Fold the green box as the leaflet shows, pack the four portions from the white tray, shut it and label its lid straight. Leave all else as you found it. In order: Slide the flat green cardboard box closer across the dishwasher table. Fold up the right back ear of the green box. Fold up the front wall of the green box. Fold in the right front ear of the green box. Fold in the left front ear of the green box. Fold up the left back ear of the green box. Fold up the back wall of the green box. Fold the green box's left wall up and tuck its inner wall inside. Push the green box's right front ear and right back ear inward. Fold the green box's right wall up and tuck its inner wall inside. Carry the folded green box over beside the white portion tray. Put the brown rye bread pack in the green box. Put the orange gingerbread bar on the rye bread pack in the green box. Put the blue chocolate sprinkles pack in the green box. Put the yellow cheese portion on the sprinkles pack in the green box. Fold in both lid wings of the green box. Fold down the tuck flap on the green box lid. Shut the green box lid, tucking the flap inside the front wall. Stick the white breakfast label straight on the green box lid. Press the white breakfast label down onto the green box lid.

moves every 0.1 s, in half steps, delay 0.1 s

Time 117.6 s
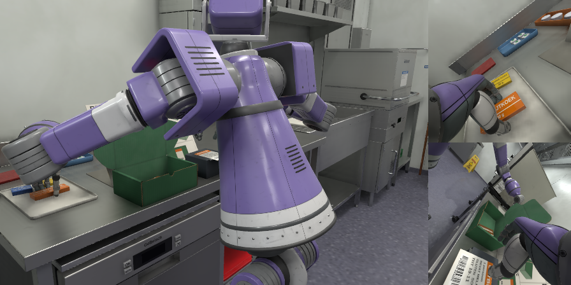C515 R494571547473595514422486440058t515511624i521583625m504583625r487584622e592550541 L371605501500600500577500436048t515485624i521421626m504422625r487421622e410549413

Lt500496499i500502499m500500499r500506500
Lt501492498i500502499m500500499r500501500
L500500500t501489498i500504499m500502499r500502500
L501486498500502500500
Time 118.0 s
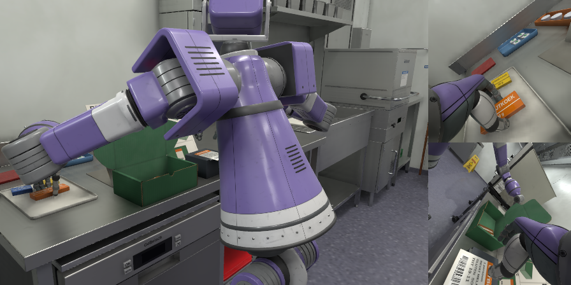C515 R495571547473595514422486440058t515511624i521583625m504583625r487584622e592550541 L371605501500600500577500436038t515480624i521427625m504427625r487429622e410549412

L505470494500504500500t500490498i499507499m500504499
L525462471500518500500t499490498m500505499r500503499
L549464446500532500500e498466420
L565468434500540500500e503460407
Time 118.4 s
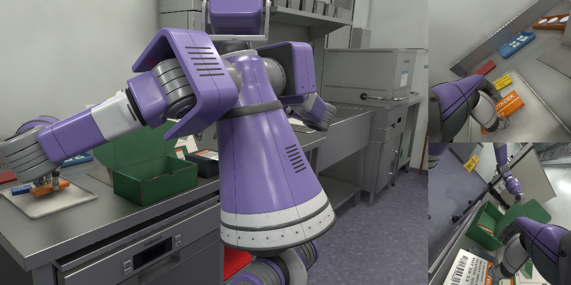C515 R494571548473595514422486440058t515511624i521583625m504583625r487584622e592550541 L373600498500600500573500432036t516478624i521428625m504428625r487429622e410547408

L574466433500542500500e509456409
L583468440500542497500
L591468446500542497500
L597468459500542497500
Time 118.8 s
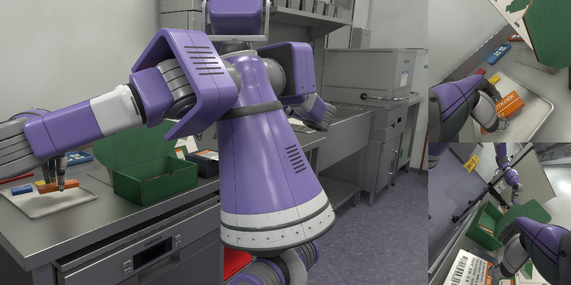C515 R494571547472595514422486440058t515511624i521583625m504583625r487584622e592550541 L387593485499600500551500414036t516479624i520428625m503429625r487429622e411538390

L601468469500542500500
L605472487501542498500
L604476502500542497500t498489498i501506499m501503499
L601478519498542499500
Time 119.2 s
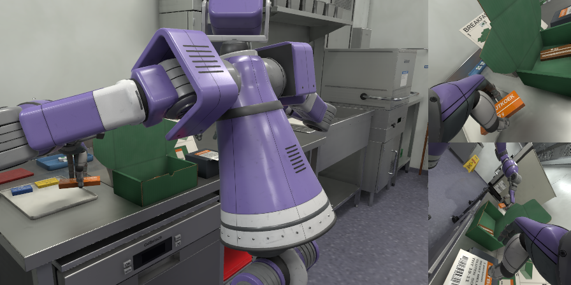C515 R494571547472595514422486440058t515511624i521583625m504583625r487584622e592550541 L408587478499600501524501403036t516479624i520428625m503429625r487429622e414532380

L599480535498542499500
L594484552500542497500e477526563
L585486560501540498500e475528579
L579488568500540500500
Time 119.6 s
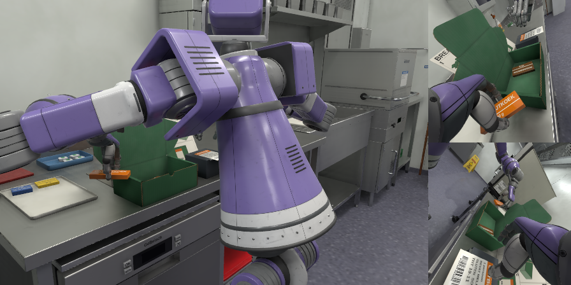C515 R495571547473595514422486440058t515511624i521583625m504583625r487584622e592550541 L428583485500600500494500400036t515479624i522428625m504428625r487429622e411535387

L574492574500540500500
L568492579500540500500
L564496584501542498500
L562496587501542498500
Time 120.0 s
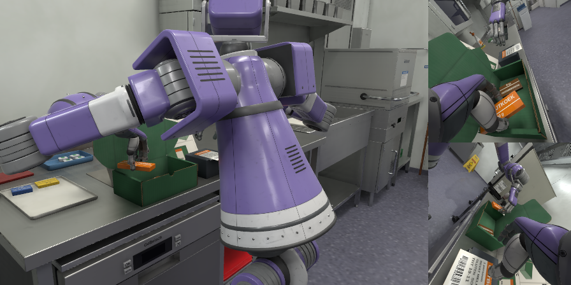C515 R494571547473595514422486440058t515511624i521583625m504583625r487584622e592550541 L443581499500600500466500406036t515479624i522428625m504428625r487429622e408542408

L557498587500540500500
L553498586500538500500
L544498577500534500500
L526500548501522498500
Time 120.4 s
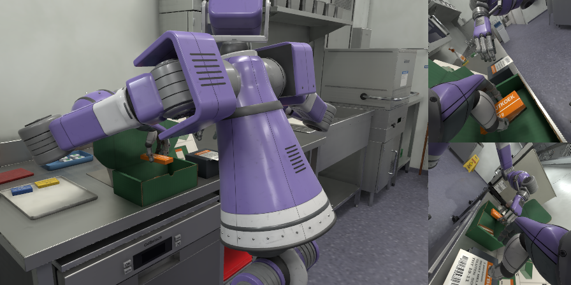C515 R494571547473595514421486440058t515511624i521583625m504583625r487584622e592550541 L455580517500600500441500420036t515479624i522428625m504428625r487429622e410545432

L509500517
hold
hold
L500532500e502508494
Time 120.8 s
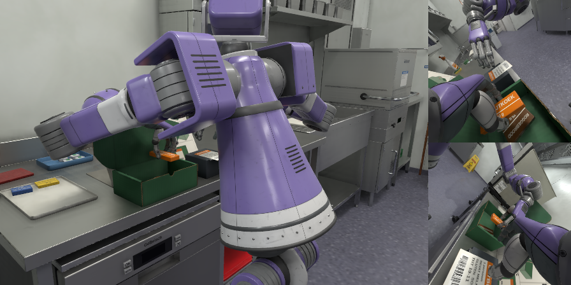C515 R494571547473595514422486440058t515511624i521583625m504583625r487584622e592550541 L459580523501600500433500426036t515479624i522428625m504428625r487429622e412545440

L504564501
L503582500
L500574500
L500562500
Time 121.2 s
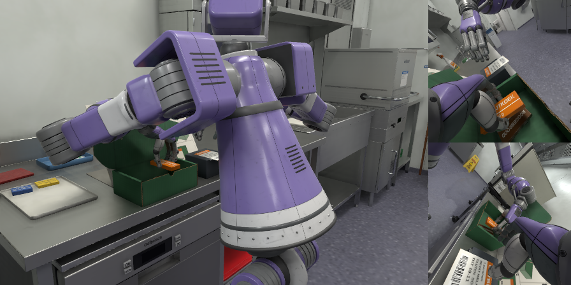C515 R494571547473595514422486440058t515511624i521583625m504583625r487584622e592550541 L460591523501600500433500426036t515479624i522428625m504428625r487429622e413549439

L501548498t500491499i499504500m500502500r501502500
L501526498500500503500t500497500i500501500m500501500r500501500
L500510500t500501500i500499500m500499500r500499500
Lt500501500i500499500m500499500
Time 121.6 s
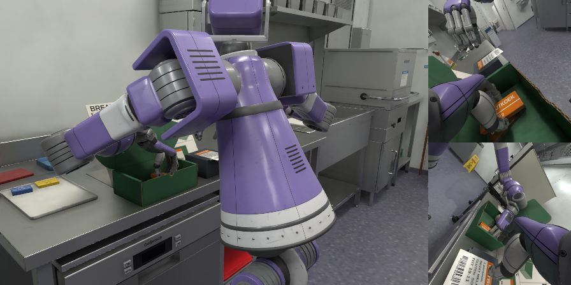C515 R494571547473595514422486440058t515511624i521583625m504583625r487584622e592550541 L460601523500600500433500426037t515479624i521428626m504428625r488429622e416554438

Lt500502500i500498500m500498500r500498500
Lt500502500i500497500m500497500r500497500
Lt500505500i500495500m500495500r500493500
Lt500504500
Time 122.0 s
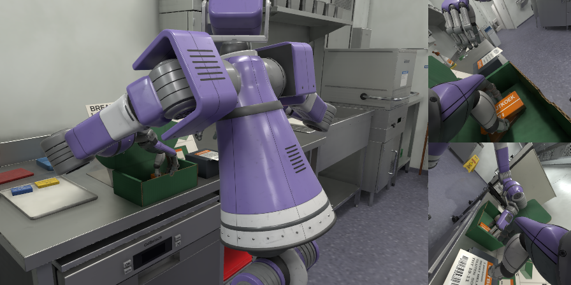C515 R494571547473595514422486440058t515511624i521583625m504583625r487584622e592550541 L460601523500600500433500426041t515482625i521426626m504426625r487427622e416554438

Lm500496500
Lm500497500
L500494500
L500470500
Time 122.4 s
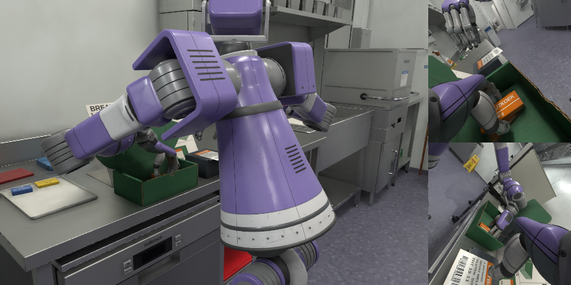C515 R494571547473595514422486440058t515511624i521583625m504583625r487584622e592550541 L460601523500600500433500426049t515485625i521422626m504422625r487421622e416554438

L500442500m500499500
L498430499
L495436494500498500500m500501500
L477436470500486503500
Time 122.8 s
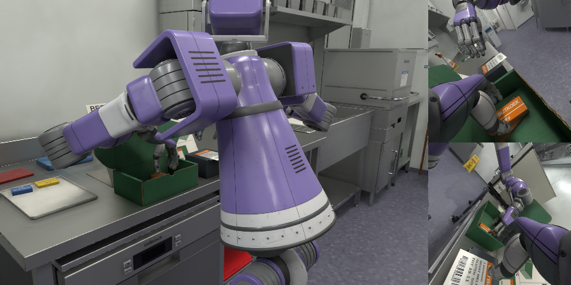C515 R494571547473595514422486440058t515511624i521583625m504583625r487584622e592550541 L460591523500600500433500426050t515486625i521422626m504420625r487421622e414550439

L460430444498476506500
L449428431500470507500e467452427
L448428430500470507500e472448425
L445432433500470507500
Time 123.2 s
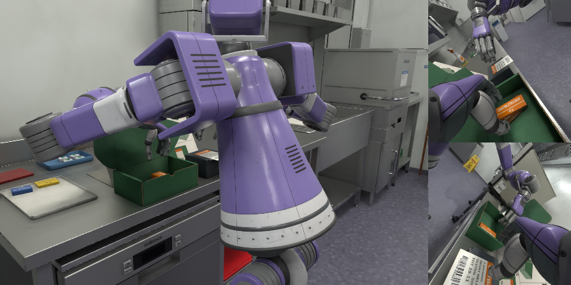C515 R494571547472595514422486440058t515511624i521583625m504583625r487584622e592550541 L452577514496600500445498417049t515486625i521422626m504421625r487421622e408542429

L441434435498470509500
L434434435498470509500
L430438437498470509500
L421448445500470507500
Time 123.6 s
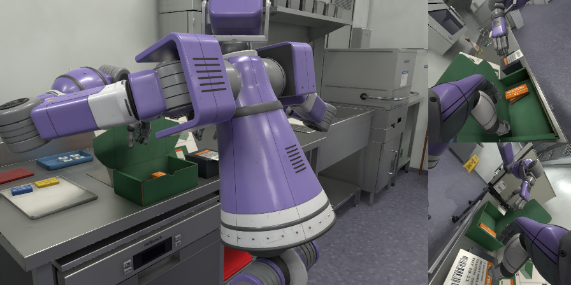C515 R494571548472595514422486440058t515511624i521583625m504583625r487584622e592550541 L440563500490600499464495407049t515486625i521422626m504421625r487421622e404532413

L411456452501470508500
L401472462500468510500
L395488473498468509500
L393506486498468509500
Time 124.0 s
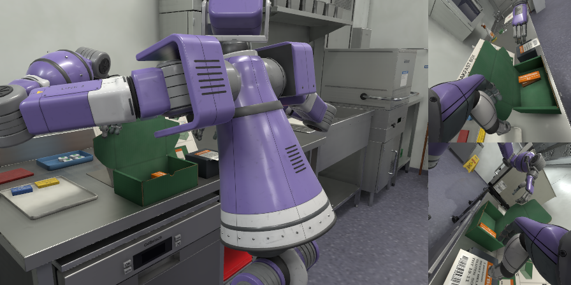C515 R494571547472595514422486440058t515511624i521583625m504583625r487584622e592550541 L422554490485599497486495401049t515486625i521422626m504421625r487421622e405526399

L391520497500470510500
L391534507500470510500e500504500
L396542514500472510500
L401548520501472508500
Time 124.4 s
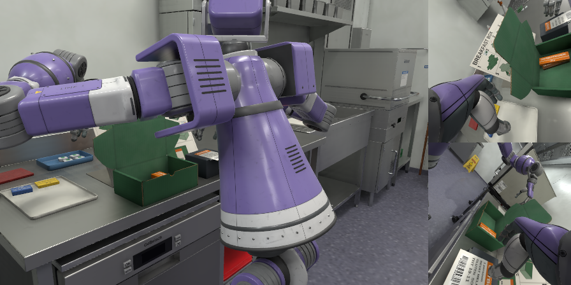C515 R494571547473595514422486440058t515511624i521583625m504583625r487584622e592550541 L399557489480598492508494401049t515486625i521422626m504421625r487421622e406526396

L406554524501472508500
L408558528500472510500
L409564531500472510500
L412566533500472510500
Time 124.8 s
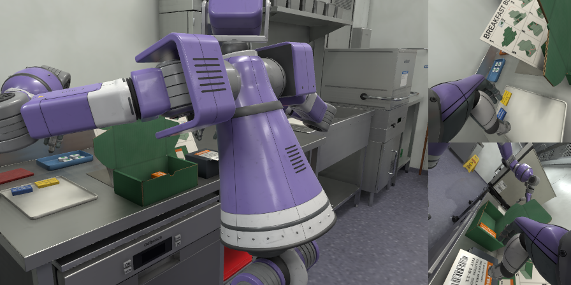C515 R494571547473595514422486440058t515511624i521583625m504583625r487584622e592550541 L379568493477597488528495404049t515486625i521422626m504421625r487421622e405530402

L413566534501472508500
L416568537500472510500
L418570538501472511500
L430562535501476508500
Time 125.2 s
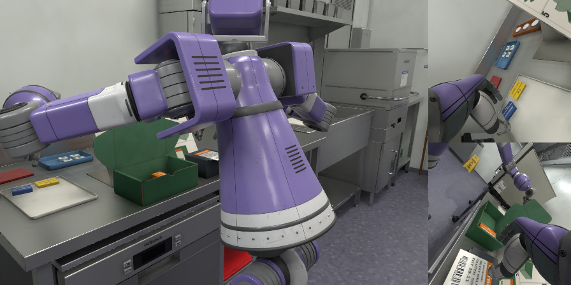C515 R494571547473595514422486440058t515511624i521583625m504583625r487584622e592550541 L360581499475595483548497412049t515486625i521422626m504421625r487421622e405536415

L441554528501480508500e507514566
L465532519501488506500
L487514510
hold
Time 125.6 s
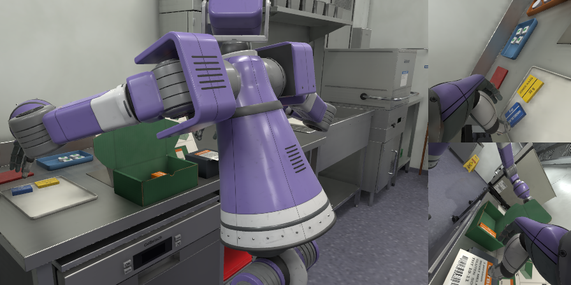C515 R494571548473595514422486440058t515511624i521583625m504583625r487584622e592550541 L348591504473594479560499420049t515486625i521422626m504421625r487421622e407539427

hold
hold
L502500501
L500510500498498503500t500497500i500502500m500501500r500501500
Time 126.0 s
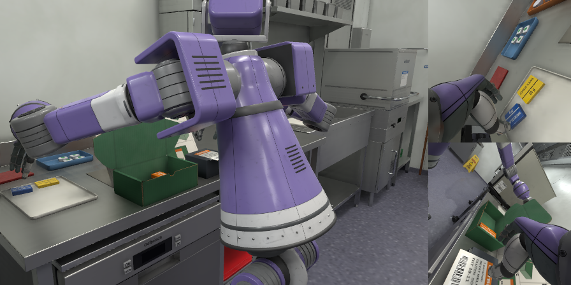C515 R494571547473595514422486440058t515511624i521583625m504583625r487584622e592550541 L348591505473594479560500420049t515486625i521422626m504421625r487421622e407540427

L497532498493498510500t501492499i500504499m500502499
L495548496491498511500t500498500i500501500m500501500r500502500
L495550496491498511500m500501500
L497542498494498508500
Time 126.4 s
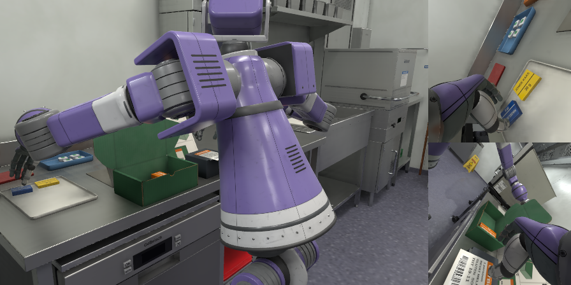C515 R494571547473595514422486440058t515511624i521583625m504583625r487584622e592550541 L347598504468591475561500421043t515481624i521424625m504423625r487422622e408542429

L501538498
L500526500
L500512500
hold
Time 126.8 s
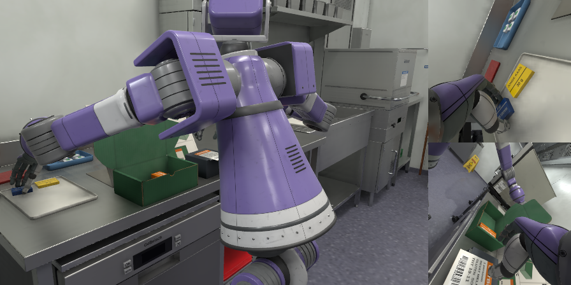C515 R495571547472595514422486440058t515511624i521583625m504583625r487584622e592550541 L347604504465590473561500421045t515483625i521424625m504423625r487423622e410545431

hold
Lt500494500i500506500m500505500r500506500
Lt500489500i500511500m500511500r500511500
Lt500496500i500502500m500501500r500506500
Lt501492499i500506499m500502500r500505500
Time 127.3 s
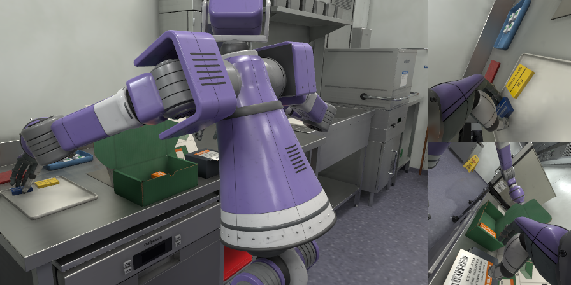C515 R495571547473595514422486440058t515511624i521583625m504583625r487584622e592550541 L347604504465590474561501421034t515477625i520428626m504429625r487430622e410545431

Lt501489497i500507498m500502499r500503500
hold
L502496497t500490498i500509499m500504499
L505478496498502499500i500508499
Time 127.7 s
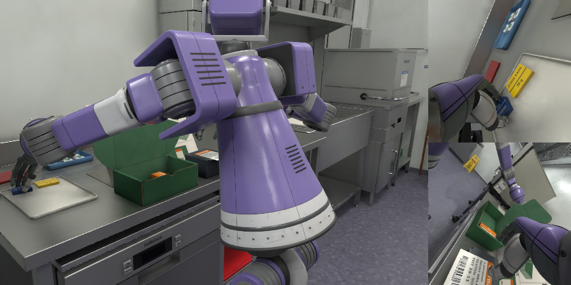C515 R495571547473595514422486440058t515511624i521583625m504583625r487584622e592550541 L347604504465590474561501421032t515475624i520428625m504428625r487434622e410546431

L520456490500510500500t500493499
L549440479500524500500t500494499i500506499m500502500
L573438467500536500500t501493499
L582436465498540499500t501491498e490464404
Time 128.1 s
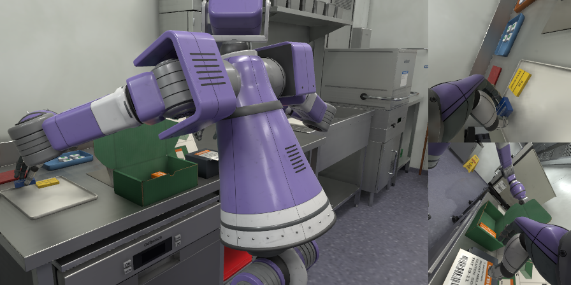C515 R494571547472595514422486440058t515511624i521583625m504583625r487584622e592550541 L356593501461590479549501413032t515476624i521429626m504429625r487434622e407542418

L585432464498540499500t501490498i500507499m500502499e494458410
L584432466498538499500t501489498e500460422
L587432468500540497500t501488498i500509498m500504499r500502500e504462425
L586432470500540497500i500510498e507460435
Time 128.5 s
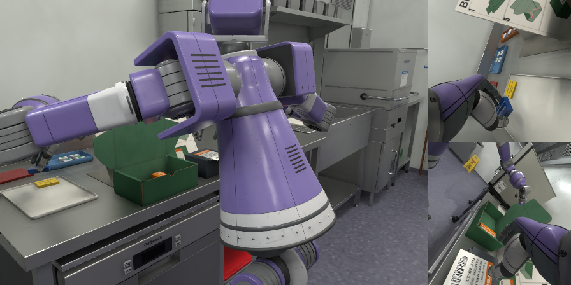C515 R494571547472595514422486440058t515511624i521583625m504583625r487584622e592550541 L373579494457590490523500403031t515475624i521429626m504430625r487434622e407534401

L587434471500540497500
L588432474500540500500
L588436477498538499500
L589436480498540499500
